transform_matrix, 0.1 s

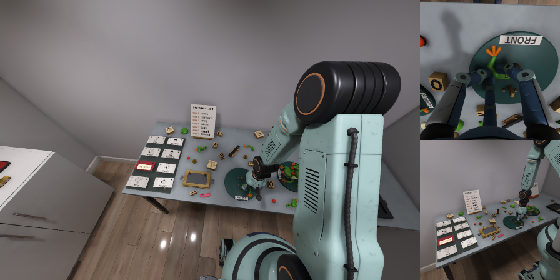R 320 31 27, -1 0 -100, 49 87 -1, 7, tips 0 -7 147, 18 10 147, -6 4 147. Base. Camera 42 218 766, 61 7 -79, 11 -99 0
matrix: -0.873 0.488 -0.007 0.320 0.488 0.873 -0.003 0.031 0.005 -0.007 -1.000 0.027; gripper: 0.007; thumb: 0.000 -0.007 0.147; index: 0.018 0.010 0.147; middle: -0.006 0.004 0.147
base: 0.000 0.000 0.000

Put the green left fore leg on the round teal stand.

matrix: -0.873 0.488 -0.007 0.320 0.488 0.873 -0.004 0.031 0.004 -0.007 -1.000 0.029; gripper: 0.010; thumb: 0.000 -0.009 0.147; index: 0.020 0.012 0.147; middle: -0.008 0.005 0.147
